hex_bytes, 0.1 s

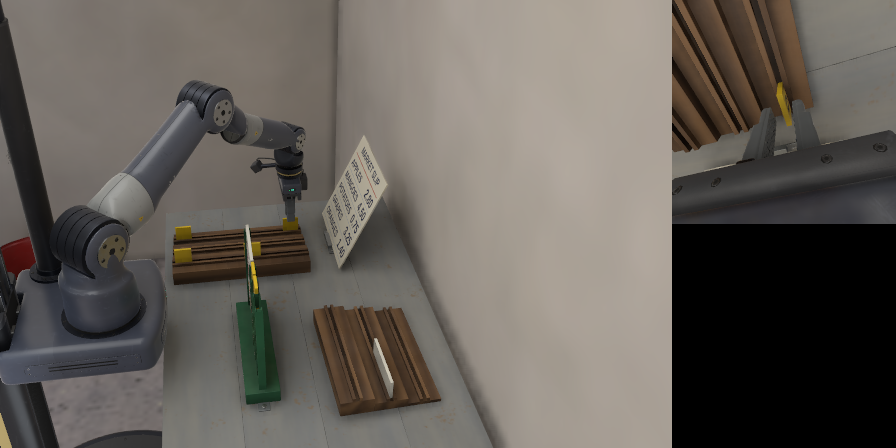R -102 1069 1651, 0 100 0, -18 0 98, 22. Base. Camera 1135, 1 55 83, 100 -2 0

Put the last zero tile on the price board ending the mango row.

7FF7FE84D800800800CD6800800800
